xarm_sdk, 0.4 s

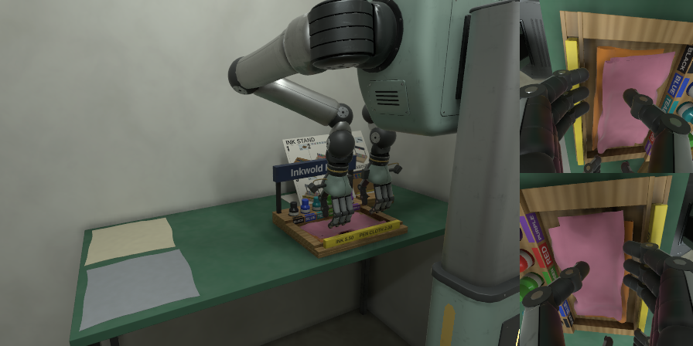R 331 -113 94, 13 1 -99, -99 -1 -13, 40, tips 0 -30 145, 23 28 147, 0 28 147, -23 28 146. L 310 63 93, 14 0 -99, 99 -1 14, 40, tips 0 30 145, 23 -28 146, 0 -28 146, -23 -28 146. Base. Camera -446 637 490, 88 -40 -26, -42 -91 -3
right.set_servo_cartesian([330.9, -113.1, 94.1, -172.6, 0.3, -89.6])
right.set_gripper_position(269)
right.move_thumb(0.0, -29.5, 145.1)
right.move_index(23.0, 27.6, 146.6)
right.move_middle(0.0, 28.1, 146.6)
right.move_ring(-23.0, 27.6, 146.4)
left.set_servo_cartesian([309.6, 63.2, 93.1, 171.8, 0.0, 89.5])
left.set_gripper_position(270)
left.move_thumb(0.0, 29.6, 145.0)
left.move_index(23.0, -28.4, 146.1)
left.move_middle(0.0, -28.2, 146.3)
left.move_ring(-23.0, -27.7, 146.4)
base.move(0.0, 0.0, 0.0)

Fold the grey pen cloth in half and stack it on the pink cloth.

right.set_servo_cartesian([335.3, -104.8, 107.7, -175.7, 0.0, -89.6])
right.set_gripper_position(273)
right.move_thumb(0.0, -30.4, 144.8)
right.move_index(23.0, 27.8, 146.6)
right.move_middle(0.0, 28.4, 146.5)
right.move_ring(-23.0, 27.7, 146.3)
left.set_servo_cartesian([311.4, 70.4, 107.5, 175.2, 0.1, 89.5])
left.set_gripper_position(273)
left.move_thumb(0.0, 30.4, 144.6)
left.move_index(23.0, -28.5, 146.0)
left.move_middle(0.0, -28.2, 146.2)
base.move(0.1, 0.2, 0.0)
